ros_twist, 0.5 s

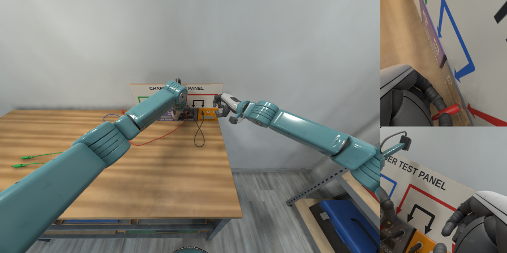R 652 -114 129, 40 46 -80, 83 19 52, 6, tips 18 32 106, 18 62 108, 6 44 74. L 702 10 59, 48 -62 -61, 1 -70 72, 0, tips 17 -37 105, 18 -56 108, 6 -45 63. Base. Head 0 43. Camera 167 0 474, 73 0 -68, 0 -100 0

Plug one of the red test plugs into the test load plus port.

right_twist: {linear: {x: 0.000, y: 0.000, z: 0.000}, angular: {x: 0.00, y: 0.00, z: 0.00}}
right_gripper: {position: 0.006}
right_thumb: {thumb_x: 0.000, thumb_y: 0.000, thumb_z: 0.000}
right_index: {index_x: 0.000, index_y: 0.000, index_z: 0.000}
right_middle: {middle_x: 0.000, middle_y: 0.000, middle_z: 0.000}
left_twist: {linear: {x: 0.010, y: -0.001, z: 0.001}, angular: {x: 0.00, y: 0.00, z: 0.00}}
left_gripper: {position: 0.000}
left_thumb: {thumb_x: 0.000, thumb_y: 0.000, thumb_z: 0.000}
left_index: {index_x: 0.000, index_y: 0.000, index_z: 0.000}
left_middle: {middle_x: 0.000, middle_y: 0.000, middle_z: 0.000}
cmd_vel: {linear: {x: 0.000, y: 0.000}, angular: {z: 0.000}}
head: {pan: 0.00, tilt: 0.00}
